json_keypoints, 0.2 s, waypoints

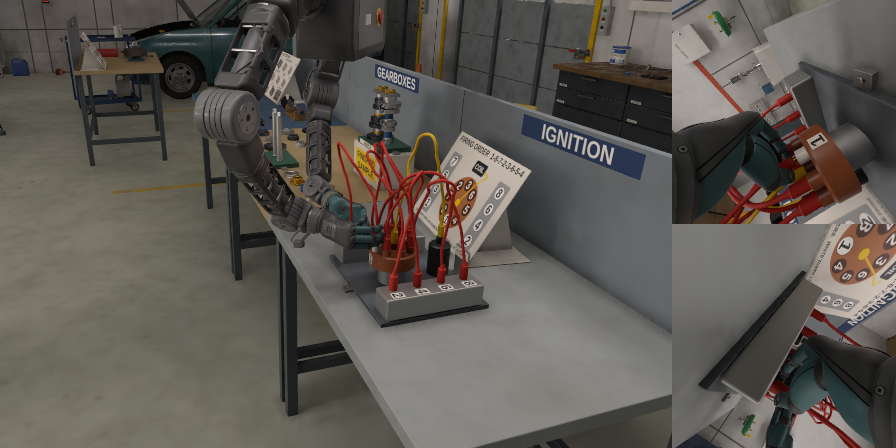R -88 134 886, -24 96 -14, -96 -26 -8, 12, tips 13 32 125, 22 60 127, 5 59 126, -12 53 122. L -182 240 935, -79 -60 -14, 60 -80 2, 9, tips 15 -32 124, 21 -57 125, 4 -55 126, -13 -51 122. Base. Camera -459 1467 1500, 27 -88 -39, -95 -30 2
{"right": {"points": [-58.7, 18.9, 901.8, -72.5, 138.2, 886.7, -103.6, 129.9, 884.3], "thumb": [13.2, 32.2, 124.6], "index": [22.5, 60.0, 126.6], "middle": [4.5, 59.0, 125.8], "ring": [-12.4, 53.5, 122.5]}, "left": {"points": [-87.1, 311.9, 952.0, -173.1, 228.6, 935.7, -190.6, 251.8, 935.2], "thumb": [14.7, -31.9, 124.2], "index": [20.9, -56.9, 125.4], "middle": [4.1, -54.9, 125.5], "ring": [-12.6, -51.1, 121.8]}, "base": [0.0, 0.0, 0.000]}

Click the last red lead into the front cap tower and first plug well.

{"right": {"points": [-60.5, 18.8, 900.3, -79.2, 136.7, 884.4, -98.5, 131.7, 882.8], "thumb": [19.6, 71.3, 105.6], "index": [19.6, 35.5, 116.2], "middle": [4.8, 46.5, 119.8], "ring": [-12.1, 51.6, 121.7]}, "left": {"points": [-89.4, 316.8, 945.3, -177.8, 236.1, 931.5, -189.8, 252.0, 929.9], "thumb": [19.7, -67.9, 107.2], "index": [19.9, -35.9, 115.4], "middle": [4.7, -43.8, 119.8], "ring": [-12.6, -50.1, 121.8]}}
